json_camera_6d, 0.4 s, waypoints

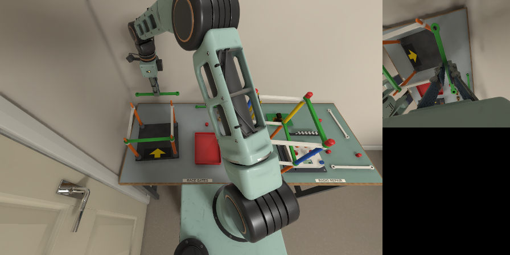R -171 -179 763, 0 54 84, -4 -84 54, 11. Base. Head 0 57. Camera 807, 0 -54 -84
{"arm": {"position": [-0.171, -0.179, 0.763], "rotation": [-0.999, 0.035, -0.026, -0.043, -0.843, 0.536], "gripper": 0.011}, "base": [0.000, 0.000, 0.000], "head": [-0.002, 1.002]}

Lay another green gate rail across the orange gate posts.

{"arm": {"position": [-0.199, -0.151, 0.735], "rotation": [-0.998, 0.058, -0.036, -0.068, -0.841, 0.537], "gripper": 0.000}, "base": [0.000, 0.000, 0.000], "head": [-0.003, 1.000]}
